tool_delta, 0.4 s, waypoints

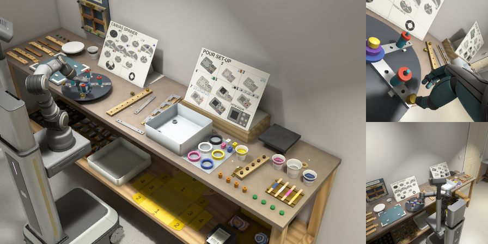R -559 1308 1990, 0 100 -3, 99 0 11, 28, tips 12 19 105, 20 60 105, 5 59 105. Base. Camera 2248, 0 61 79, 100 1 0

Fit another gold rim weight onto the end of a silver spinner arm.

R510654508492468453502t500499500i500501500m500501500 B500500500
